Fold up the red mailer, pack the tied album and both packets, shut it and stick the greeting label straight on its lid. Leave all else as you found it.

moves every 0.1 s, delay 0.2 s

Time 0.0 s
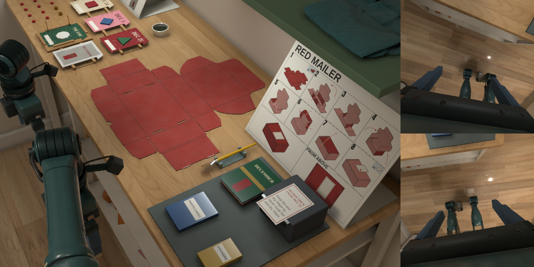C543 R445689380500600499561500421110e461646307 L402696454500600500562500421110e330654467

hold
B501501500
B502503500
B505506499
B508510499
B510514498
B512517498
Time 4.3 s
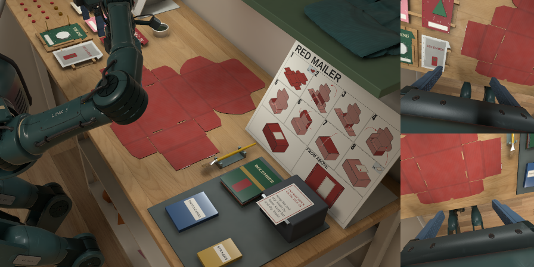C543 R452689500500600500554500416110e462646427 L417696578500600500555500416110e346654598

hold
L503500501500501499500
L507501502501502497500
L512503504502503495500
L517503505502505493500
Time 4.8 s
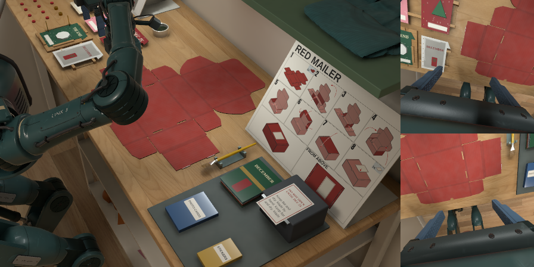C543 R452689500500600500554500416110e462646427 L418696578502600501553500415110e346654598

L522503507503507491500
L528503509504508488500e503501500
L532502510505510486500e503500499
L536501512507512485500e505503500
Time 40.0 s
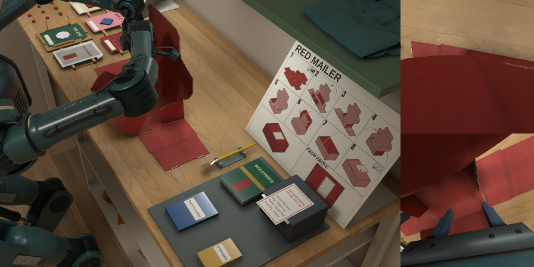C543 R461719520502600503516503401065e466655442 L451725563501600500546499411000e379668587

R490489475504550499500e492480473
R486499476504550500500e493484477
R484508478504548500500e494488482
R487519485503536500500e497495491
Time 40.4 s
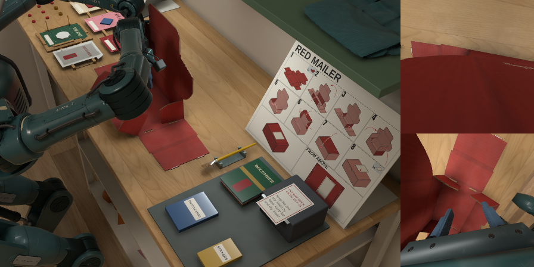C543 R458713509507600507447510416065e463647431 L451725563501600500546499411000e379668587

R493526492502522500500
R499523497500510500500
R503515501
R508506505
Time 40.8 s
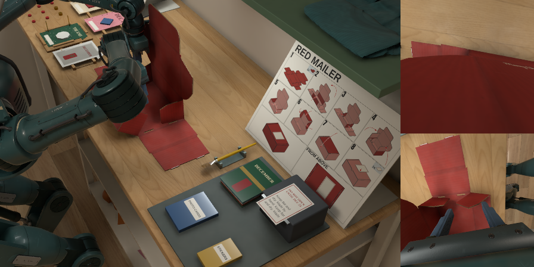C543 R453721503511599507415513448065e463647429 L451725563501600500546499411000e379668587

R513500508500500501500
R516498509
R517500510
R517502510
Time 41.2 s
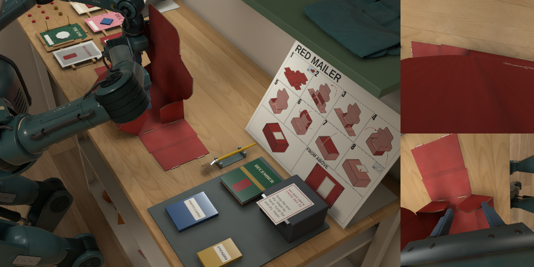C543 R457722505510599506415512449065e464649430 L451725563501600500546499411000e379668587

R517504509
R517507509
R517509509
R517512509499500501500
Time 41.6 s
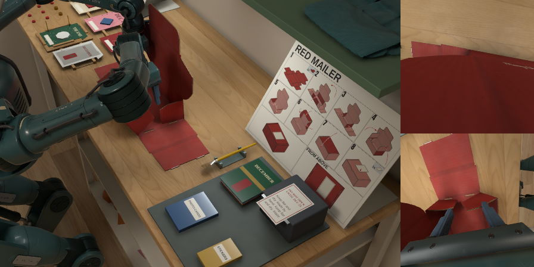C543 R463722509510599506414512449065e464650433 L451725563501600500546499411000e379668587

R515514508498500503500
R510516505496499506500
R506516502495499508500
R503515501e502506509
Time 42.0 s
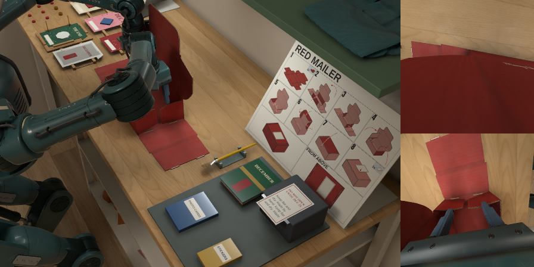C543 R469724512506600504414508449065e466654437 L451725563501600500546499411000e379668587

hold
R500511499499500500500
hold
hold
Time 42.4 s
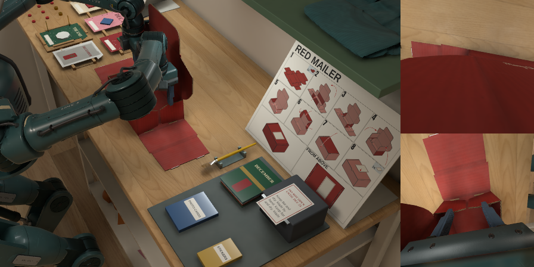C543 R470725513500600501414500449064e466655439 L451725563502600500546499411000e379668587

L494492505500499502500
L487476509
L477477520500499501500
R500511499500500499506 L470491530
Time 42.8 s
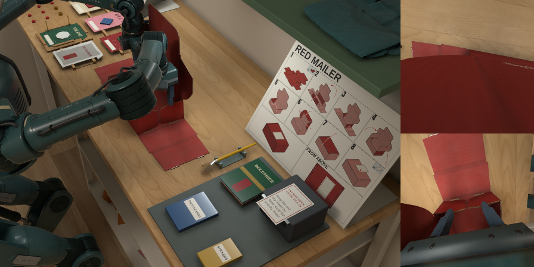C543 R470725513499600500414500449065e466655439 L449723564500600500547500412000e377666588

R498511501 L467505537500499500500
R497511503500500500511 L469509538500499500500e462503520
R495512505 L474515540
R495513505 L479519541500499501500
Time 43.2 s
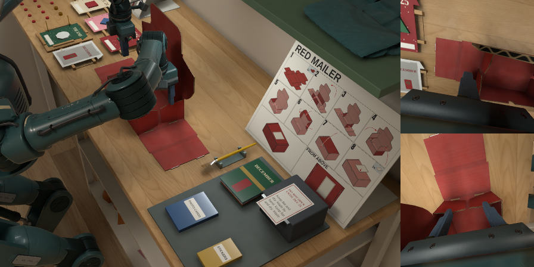C543 R470725514501600501414501449074e466654440 L437720577501600500548500412000e362666597

L481524541500498501500
L483527539
L489535528500499500500
L495540515
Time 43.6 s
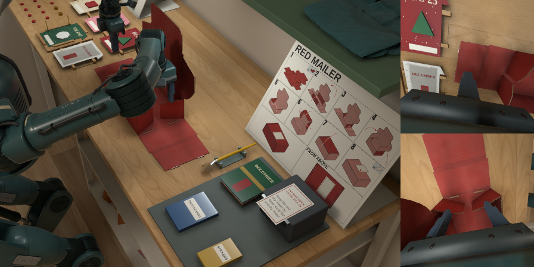C543 R469725515500600501414500449076e465654441 L427728594500600500550500413000e351671601

R499515499 L499528506
R499517499 L500512502
hold
hold
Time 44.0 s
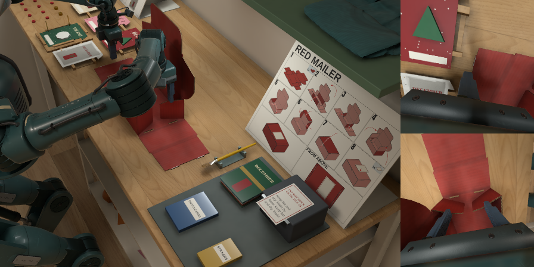C543 R469725515500600501414501449075e466655441 L424740600500600500550500413000e350676602

hold
hold
hold
L502501500
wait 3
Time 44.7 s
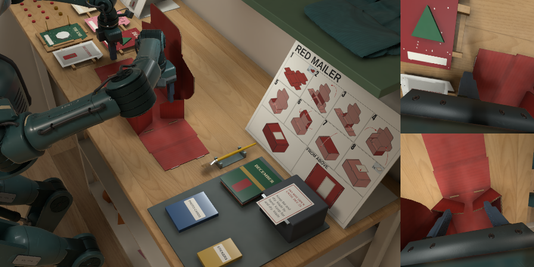C543 R469725516500600501414501449075e466655441 L424741599500600500550500413000e350676602

L501508501
L500514502
L500512502
L501505500
L503505496
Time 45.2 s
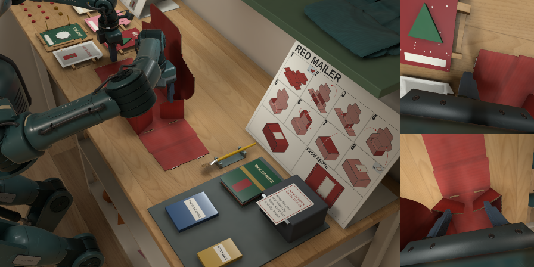C543 R469725516500600501414501449075e466655441 L424743600500600500550500413000e350677602

L505503492
L506499491497500499500e502496499
L504493494493500497500
L505487493488501494500
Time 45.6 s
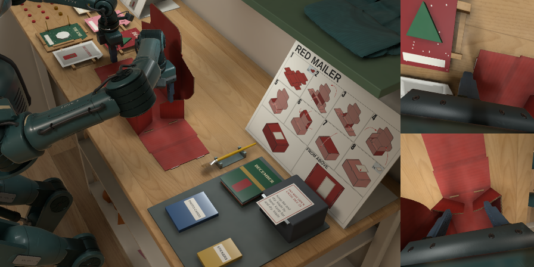C543 R469725516500600501414501449075e466655441 L424743599500600501551501414000e351677602

L506483491484501492500
L508483488482501490500
L509484485481501490500
L510487483481501490500
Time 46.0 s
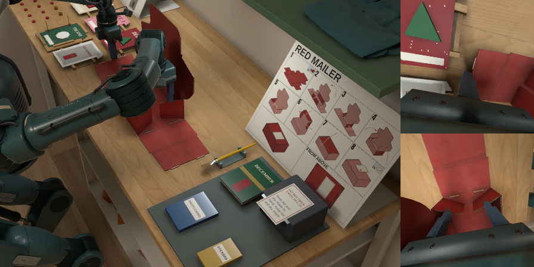C543 R469725516500600501414501449075e466655441 L425738598509598485550482415000e345677603

L511490481481500490500
L512493479482500490500
L511494482482500491500
L510497484482500491500
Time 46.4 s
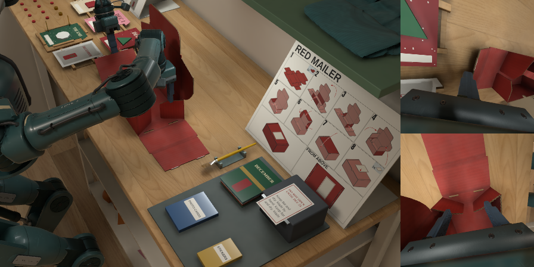C543 R468725516500600501414500449075e466655441 L428732592523589461545455423000e342681604

L509502486484500491500
L508510489491500494500
L507518490498500499500
L505523493505500504500e509500499
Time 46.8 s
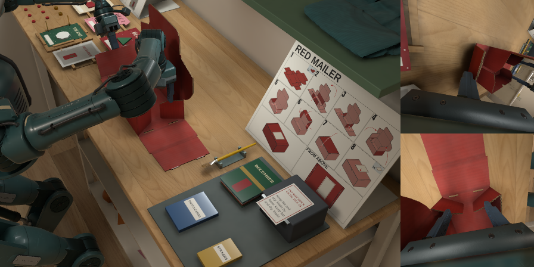C543 R468725516499600501414500449076e466655441 L432732587534575443537433435000e340687604

L504521495510500505500e508495499
L505507495511499503500e506490500
L506491495510497501500e500486501
L508478492511495498500e497485501
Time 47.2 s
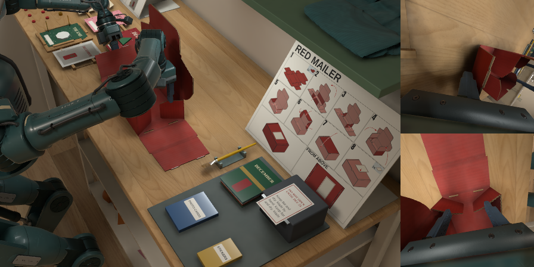C543 R468725516499600501414500449076e466655441 L433739584531580449540441430000e343685604

L511472487513494497510e498482500
L514472482515494496500e505477498
R501517499 L517475478516494495524e512476496
L519481476517494496500e519478494
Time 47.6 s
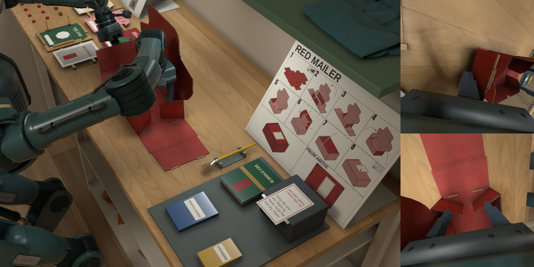C543 R468725515499600501414499449075e466655442 L436730580536587466544452424003e343678604

L518486476518495497522
L516492478518497498500
L514497479518498500520
L513502480517498501500
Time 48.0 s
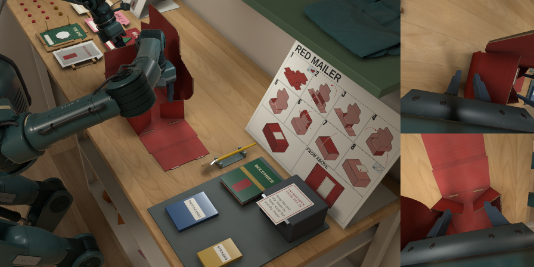C543 R468725516500600501414500449075e466655441 L444721570543590492548470417037e352669601

L514505477515499502500
L510511484513500505500
L506514492510500506500
L503512497506500504500
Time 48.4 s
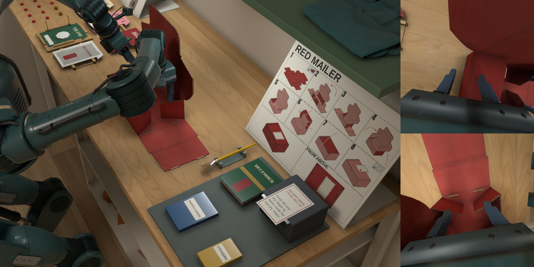C543 R468725516500600501414500449076e466655442 L449721562541590515550492414052e366663594

L502511498
hold
L500506501
hold
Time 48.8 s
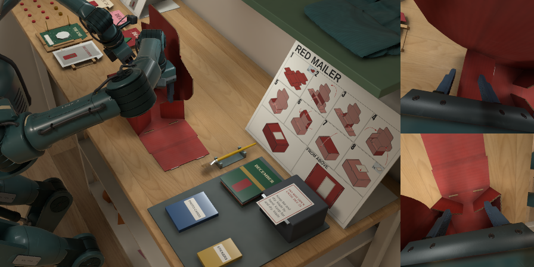C543 R468725515499600501414500449076e466655442 L450724560538590522550500414053e370662592

hold
R500511499499499499504 L503511498499501502500
R500506500 L506518495499501502496
R499505500 L504522497
L501520500500500501492
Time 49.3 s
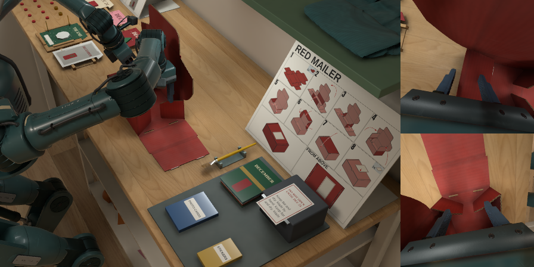C543 R468725516500600500414500449080e465655442 L451726559537590521549500413053e372664591

L499519502
L499519502500500500495
L499520503
L499520502500500501496
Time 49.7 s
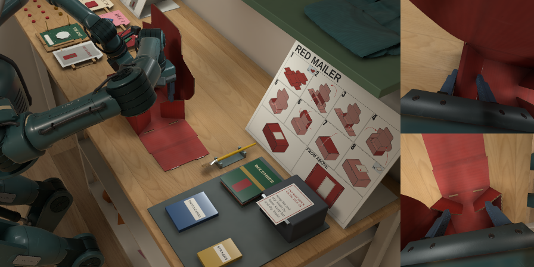C543 R468725516500600500414500449080e465654442 L451733559537591521549500413040e373667591

L499512504
L498505505500500500491
L497500507
L497498507500500500490
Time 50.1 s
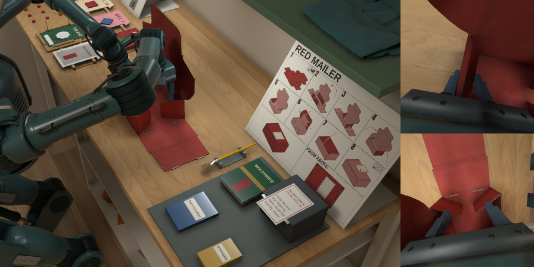C543 R468725516500600500414500449080e465654442 L451739560537591521549500413032e373670592

R500505499500500500500 L498498506501500501490
R500504499 L499499504501500501490
L500500502501500501490
R500504500 L501500501501500500491
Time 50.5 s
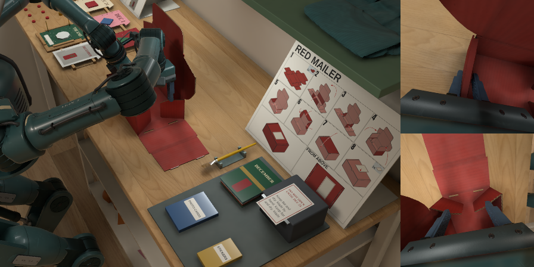C543 R468725516500600500414500449080e465654442 L450739561537591520549499413020e371670593

L501500500501501500493
R500504500 L501500499501501500496
hold
hold
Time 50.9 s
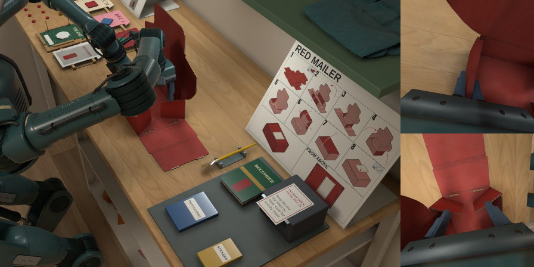C543 R468725516500600500414500449081e465654442 L449739562537591520549500413009e371670593

L501504499
L501509499e502501499
L500513500
L500518500
L500525499
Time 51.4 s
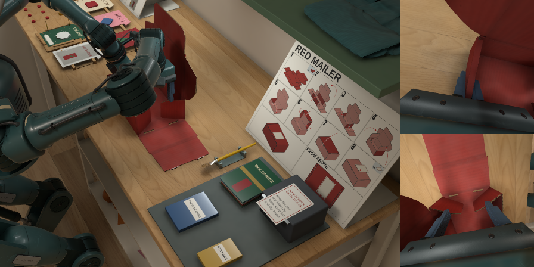C543 R468725516500600500414500449081e465654442 L449739562537591521549500413009e371669593

L500529499499500501508
L500528499
L500526500
hold
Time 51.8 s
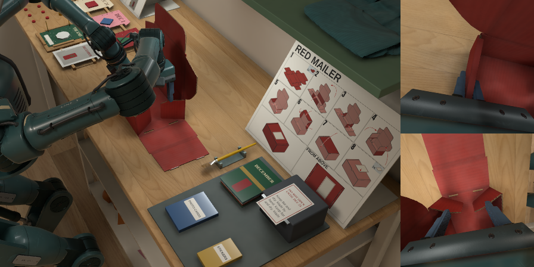C543 R468725515500600500414500449080e465654442 L449740562536591521549500413010e371670593

hold
hold
hold
R503501498 L501515500501500498492
R504497494 L501506500
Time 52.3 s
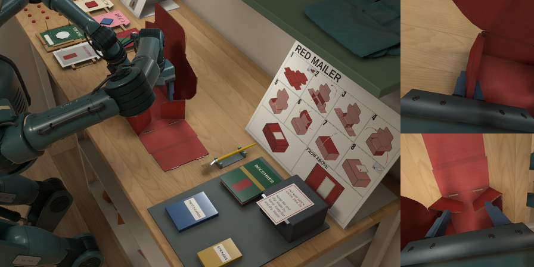C543 R468725515500600500414500449080e465655442 L449741562535591520549500413010e371670593

R505487488 L501505500501500498504
R505478483500499500460 L502504500
R510484476500493500460 L502504500502500498500
R517496471500484500460
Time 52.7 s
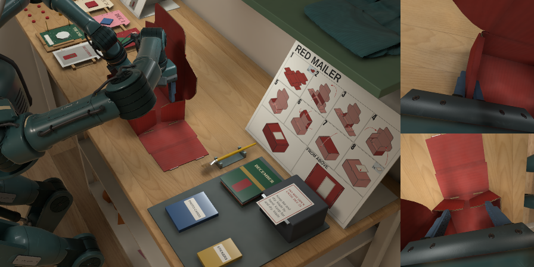C543 R470720511500600500414500449074e465653436 L449741562535592520549500413010e371670593

R520503468500472500460e502507470
R520505468500462500460e501508470
R520507469499457500460
R521509470499456500461
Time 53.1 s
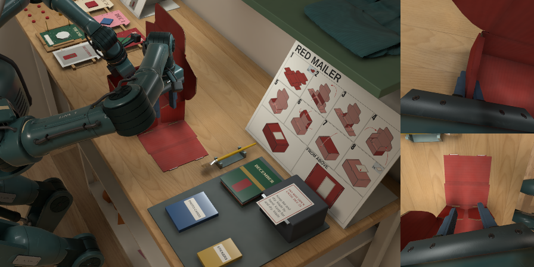C543 R477719498500600501439500421038e466655424 L449741562535592520549500413010e371670593

R520512471500455500500 L501505501
R519515471500455500500
R519516471500456499500e498513478
R519517472499458499500e497511480
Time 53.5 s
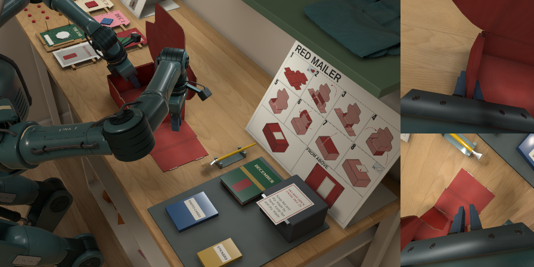C543 R486724486500600501499501400002e467662413 L449741562535591520549500413009e371670593

R517521475499466500500e498512484
R515525478499477500500
R510529486500488500500
R505531494
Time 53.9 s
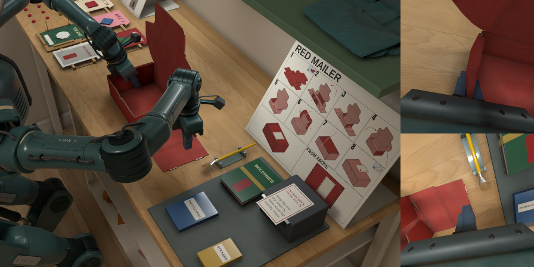C543 R493732475500600500546500411000e466667406 L449741562535592520549500413009e371670593

R501522499
R500510500
R500502501
hold
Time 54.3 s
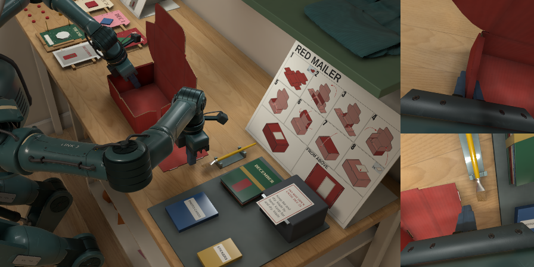C543 R494741473500600500549500413000e466671405 L449741562535592520549500413009e371670593

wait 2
R501507499
R501514498
R501512498500501500500
R500505500
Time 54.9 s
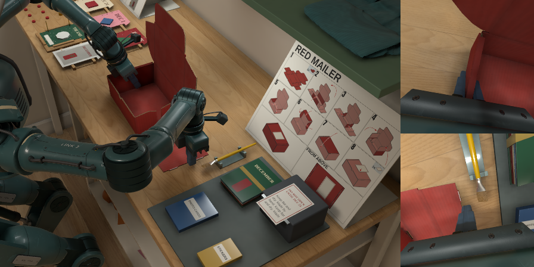C543 R494743473500600500549500413000e466672405 L449741562535592520549500413009e371670593

R498504504
R495503508
R495499509503500502500
R496493506506500503500
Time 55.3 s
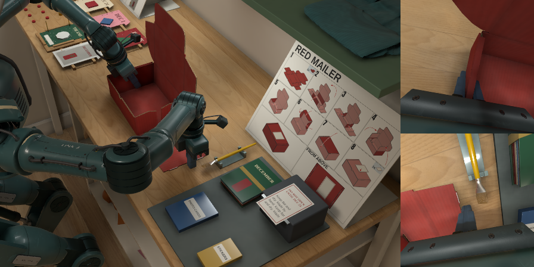C543 R494744473500600500548500413000e467672406 L449741562535591520549501413009e371670593

R497487506511500506500
R496483508516499508500
R495483510518499510500
R493483513518500510500
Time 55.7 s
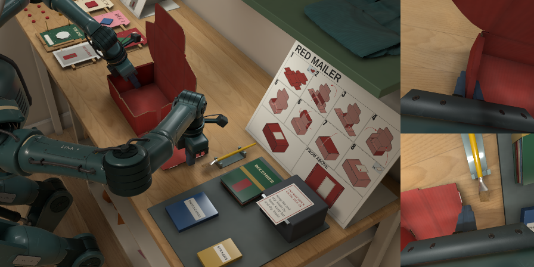C543 R493740475495599510548511413000e465673401 L449741562535592520549501413010e371670593

R491486516518500510500e495504489
R490489518518499510500
R488492520518499510500
R491494518518500509500
